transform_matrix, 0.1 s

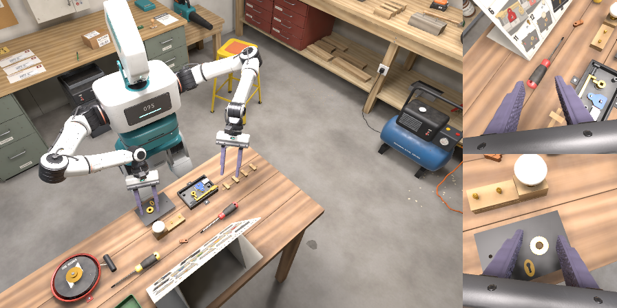R 408 -181 915, 47 -18 -87, -33 -94 2, 56. L 529 152 1062, 41 -40 -82, -70 -72 0, 51. Base. Camera 1171 -279 2103, -53 36 -77, 56 83 0
right matrix: 0.821 -0.329 0.467 0.408 -0.277 -0.944 -0.179 -0.181 0.500 0.017 -0.866 0.915; gripper: 0.056
left matrix: 0.586 -0.697 0.413 0.529 -0.571 -0.717 -0.399 0.152 0.574 -0.002 -0.819 1.062; gripper: 0.051
base: 0.000 0.000 0.000

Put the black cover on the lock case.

right matrix: 0.822 -0.328 0.466 0.408 -0.277 -0.944 -0.178 -0.181 0.498 0.017 -0.867 0.915; gripper: 0.018
left matrix: 0.586 -0.697 0.413 0.529 -0.571 -0.717 -0.399 0.152 0.575 -0.002 -0.818 1.062
